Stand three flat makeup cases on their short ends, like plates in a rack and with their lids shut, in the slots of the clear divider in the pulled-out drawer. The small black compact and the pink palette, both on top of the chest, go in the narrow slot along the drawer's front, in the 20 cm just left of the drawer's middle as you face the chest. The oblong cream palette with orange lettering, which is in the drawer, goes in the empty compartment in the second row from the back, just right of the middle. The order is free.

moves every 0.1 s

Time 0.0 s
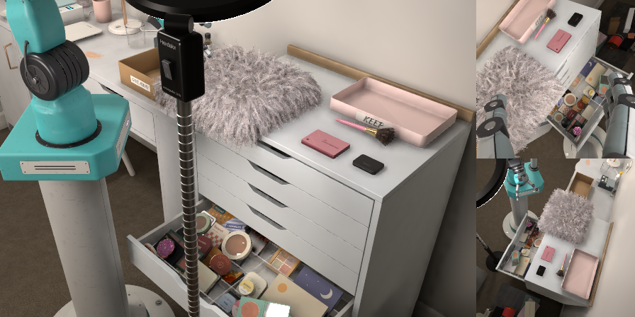C535 R481607519568572514495523403106t500436622i519562623m500562623r481562623

hold
Ri500502499r500502499
Ri500509496r500509496
Ri500512494r500512494
Ri500520488r500520488
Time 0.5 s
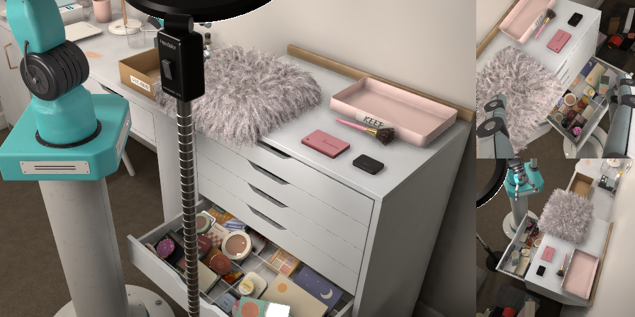C535 R481607519568572513495523403106t500436622i519571619m500562623r481571619

hold
Ri500512491r500512491
Ri500504496r500504496
Ri500503497r500503497
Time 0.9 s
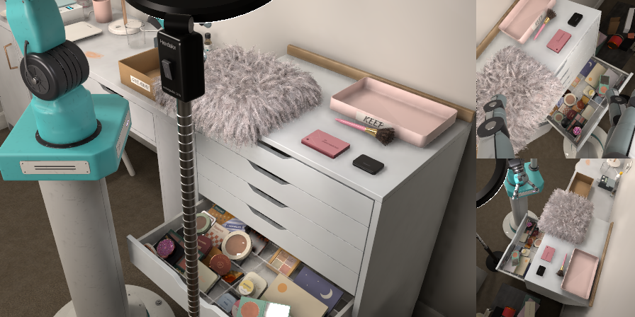C535 R481607519568572513495523403106t500436622i519584610m500562623r481584610

hold
R507505500498502501500t500504500m500496500
R518512499496505501500t500507500m500493500
R530520498494509502500t500510500m500490500
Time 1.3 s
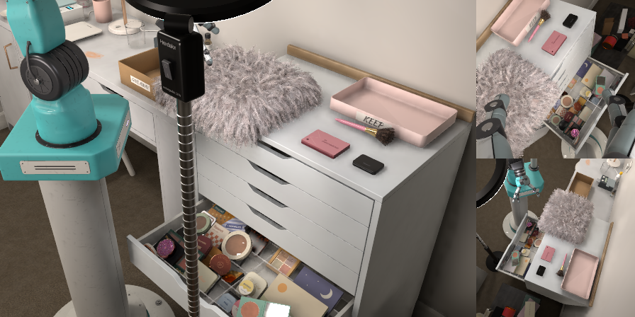C535 R486611518568573507489519403101t500441622i519586608m500557624r481586608

R538526498492511503500t500511500m500490500
R543529499492512503500t500510499m500490499
R544530498493512503500t500508499m500489499
R545530497495512503500t500506500m500489500
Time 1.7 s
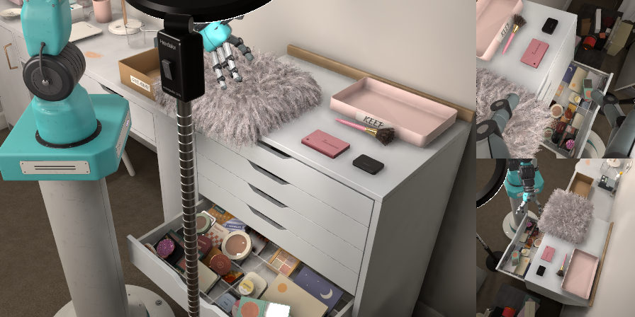C535 R505624517563576487471508405078t500452622i519586608m500544623r481586608

R545530497496511503500t500506500m500495500
R544530498497510502500t500506500m500495500
R544529498497510502500t500508500
R544529497498509502500t500501500i500499501m500491500r500499501
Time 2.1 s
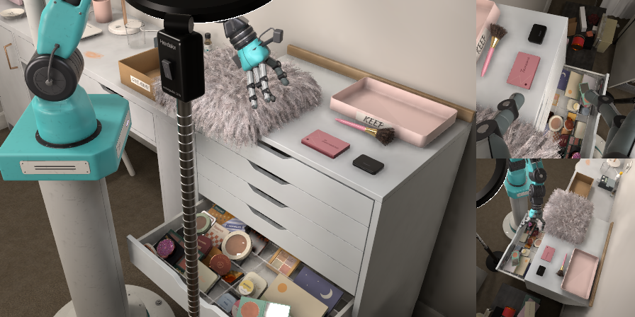C535 R525637515557578475456503410066t500458622i519586608m500538623r481586608

R544529497499509502500t500512500i500496503m500475496r500496503
R544530497500508501500t500499499i500501500m500501500r500501500
R544530497500508501500t500502499i500501499r500501499
R544529497500508501500t500501499m500512501
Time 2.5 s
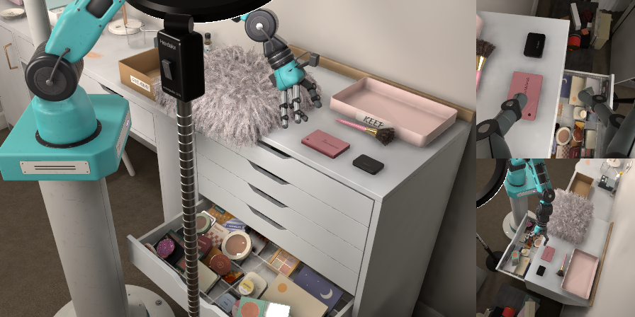C535 R545651514551580467445501417059t500460622i519586609m500534623r481586609

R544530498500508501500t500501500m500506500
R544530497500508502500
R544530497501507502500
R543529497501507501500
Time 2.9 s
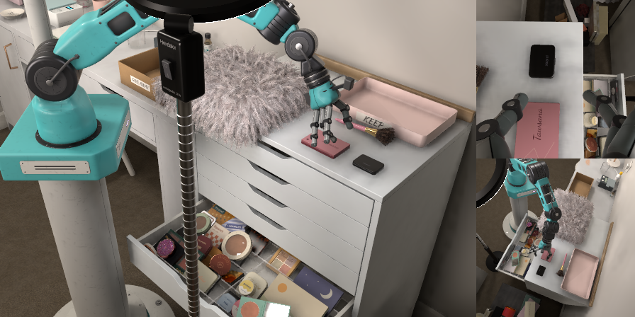C535 R565664512544582463435500424061t500461622i519586608m500537623r481586608

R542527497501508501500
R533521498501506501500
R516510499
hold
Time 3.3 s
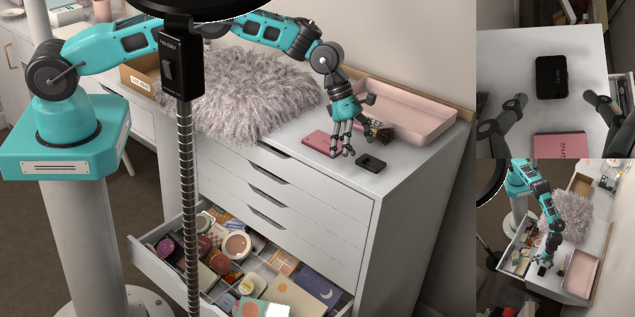C535 R575671511540583461430500428061t500461622i519586608m500537623r481586608

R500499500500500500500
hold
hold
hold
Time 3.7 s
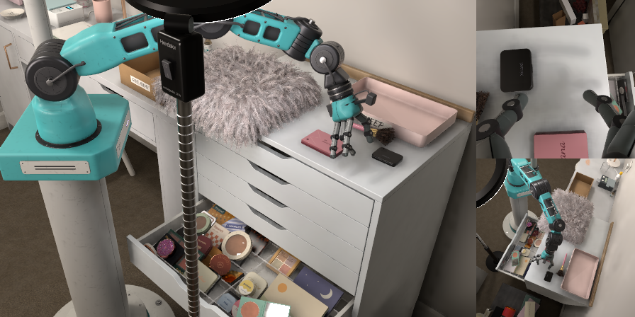C535 R575671511540583461430499428061t500461622i519586608m500537623r481586608

hold
hold
R510502498498497498500
R520503495495493497500
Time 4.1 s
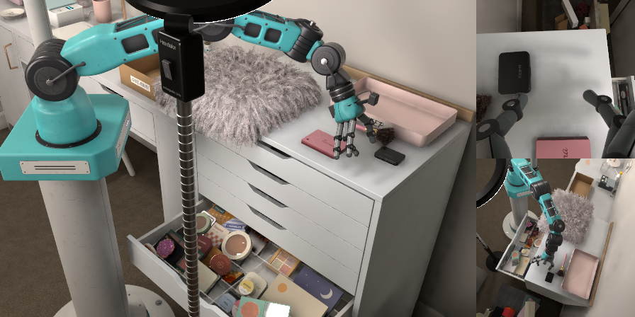C535 R579672511542581460433499426061t500461622i519586608m500537623r481586608

R527505492493491496500
R530506492492490496500
R524508494494492497500
R515509496496495497500
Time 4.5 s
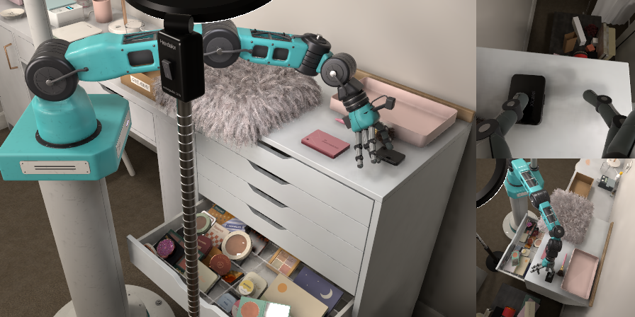C535 R589674508551575459442494418061t500461622i519586608m500537623r481586608

R507509498
R502509500
R500506500
hold
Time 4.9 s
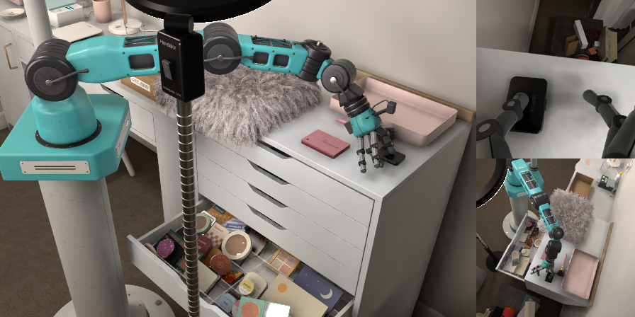C535 R591677507553574458443494418061t500462622i519586608m500537623r481586608

Rt500499500
hold
R499502499
R494502498500500501500
R487501496501500502500
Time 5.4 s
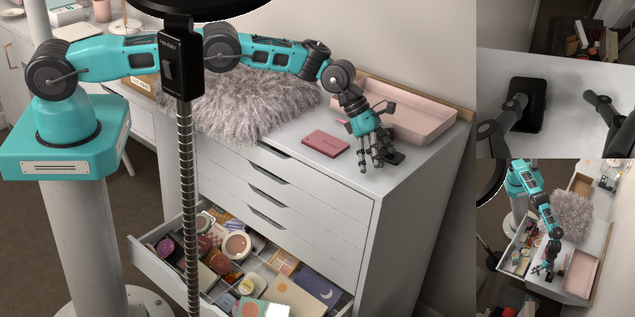C535 R590677507553574459443495418062t500461622i519586608m500537623r481586608

R480501494502500503500
R476501493502500503500
R475501494502500504500
R477500495502500504500
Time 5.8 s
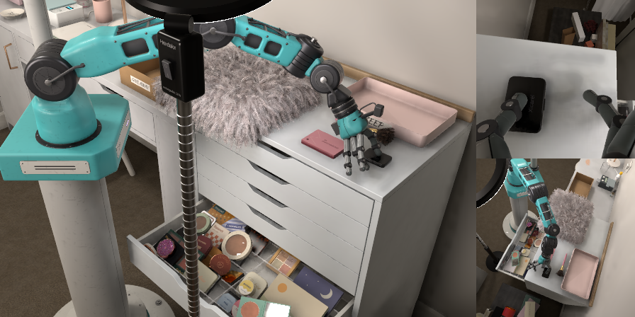C535 R580677505550577461444495418063t500460622i519586608m500537623r481586608

R486497496501501502500
R495493501501501501500
R500491511502503501500t500501500
R501493521503506501500
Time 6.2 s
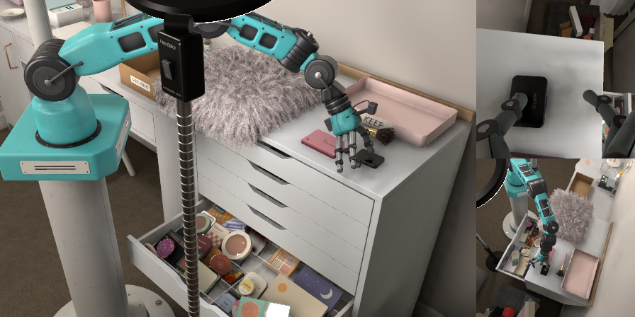C535 R577675506547579462442496419062t500460622i519586608m500537623r481586608

R500495528505508502500
R500496529505509502500
R500498518503506501500
hold
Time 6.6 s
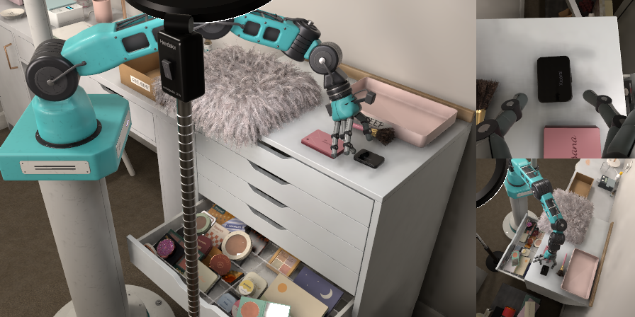C535 R576673517541583462433500426062t500461622i519586608m500537623r481586608

hold
hold
R503509498500499500500
R505518497
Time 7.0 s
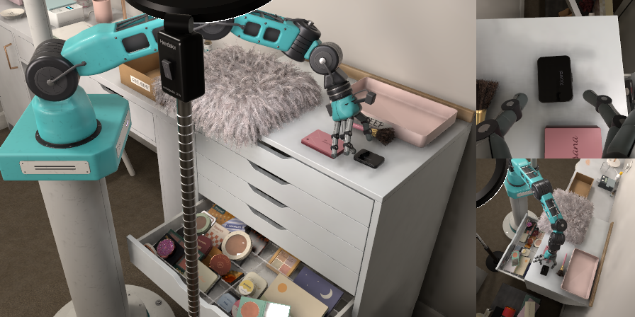C535 R577675516542583462433500425062t500461622i519586608m500537623r481586608

R504518497
R502512499
R500506499
hold
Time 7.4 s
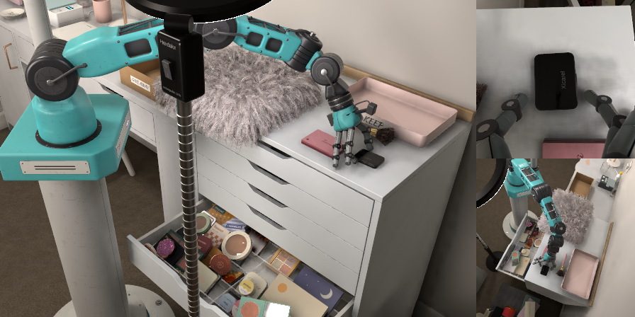C535 R578680516542583463434500425062t500461622i519586608m500537623r481586608

R500501500
hold
Rm500498500
Rt500503500m500494500
Rt500507500m500491500
Rt500510500m500495500
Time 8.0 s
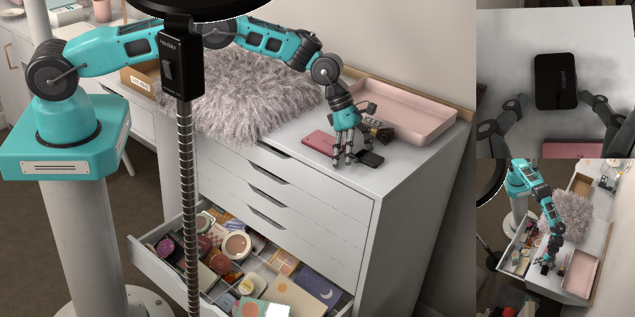C535 R578680516542583463434500425054t500463622i519586608m500531623r481586608

Rm500495500
Rt500501500
Rt500501500i500498502m500495500r500498502
Rt500501500i500497503m500495500r500497503
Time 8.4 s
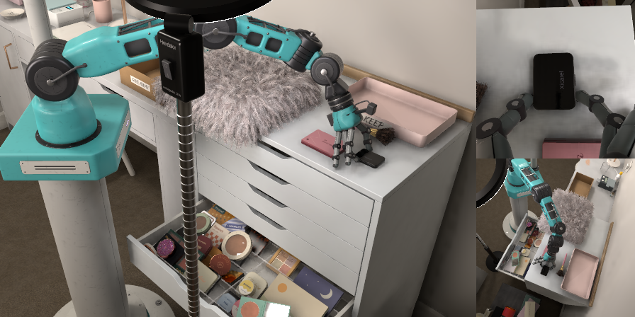C535 R578680516542583463433500425047t500467622i519585609m500528623r481585609

Rt500502500i500496503r500496503
Ri500495504m500496500r500495504
R500500500t500503500
R500496499i500497502m500496499r500497502
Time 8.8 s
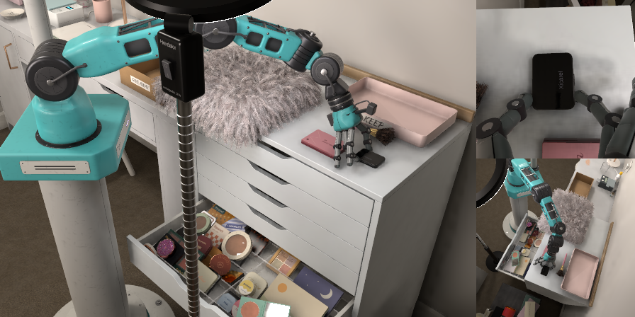C535 R578680516542583463433500425045t500467622i519581613m500527623r481581613

R501491499
R503485498500499500500t500503500
R505481496
R506478494501500501500
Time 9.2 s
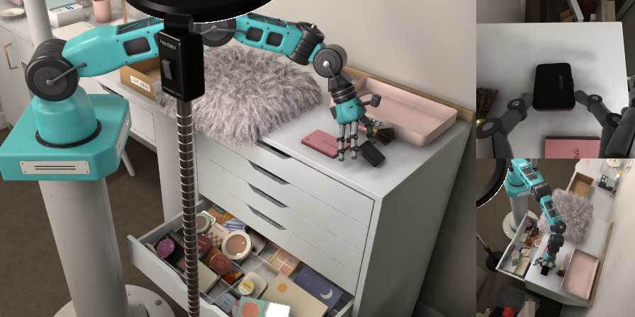C535 R579673514542583463434500425045t500467622i519579614m500527623r481579614

R507476494
R506474494501500502500
R505474496502500502500
R503484498
